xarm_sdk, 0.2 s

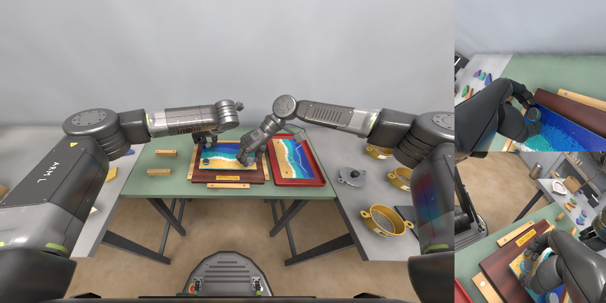R 448 -90 66, -1 0 -100, -35 94 0, 30, tips 15 24 124, 24 70 125, 6 69 125, -10 40 66, -22 39 60. L 535 79 67, 0 1 -100, -60 -80 0, 31, tips 15 -24 124, 24 -70 125, 6 -70 125, -10 -40 66, -22 -39 60. Base. Head 0 46. Camera 93 -1 522, 66 0 -75, 0 -100 0
right.set_servo_cartesian([447.5, -89.6, 66.4, -179.9, -0.4, -159.5])
right.set_gripper_position(267)
right.move_thumb(14.9, 24.3, 124.1)
right.move_index(24.1, 69.5, 125.2)
right.move_middle(5.7, 69.3, 124.6)
right.move_ring(-9.9, 39.9, 65.8)
right.move_little(-21.5, 39.0, 59.8)
left.set_servo_cartesian([534.9, 78.9, 67.1, -179.8, 0.2, -37.0])
left.set_gripper_position(272)
left.move_thumb(15.4, -24.2, 124.4)
left.move_index(23.6, -70.0, 125.2)
left.move_middle(5.8, -70.0, 125.4)
left.move_ring(-9.7, -40.2, 65.9)
left.move_little(-21.5, -38.9, 59.8)
base.move(0.0, 0.0, 0.0)
head.move(0.0, 46.2)

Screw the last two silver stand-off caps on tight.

right.set_servo_cartesian([447.6, -89.6, 66.4, -179.9, -0.4, -159.6])
right.set_gripper_position(228)
right.move_thumb(14.9, 28.3, 124.1)
right.move_index(24.0, 65.5, 125.2)
right.move_middle(6.7, 65.3, 124.6)
right.move_ring(-9.9, 39.8, 65.8)
right.move_little(-20.9, 39.0, 59.2)
left.set_servo_cartesian([535.0, 79.0, 67.1, -179.8, 0.2, -37.0])
left.set_gripper_position(226)
left.move_thumb(15.4, -29.2, 124.4)
left.move_index(23.6, -66.0, 125.2)
left.move_middle(6.8, -65.0, 125.4)
left.move_ring(-9.7, -40.3, 65.3)
left.move_little(-20.9, -39.5, 59.1)
base.move(-0.1, 0.0, 0.0)
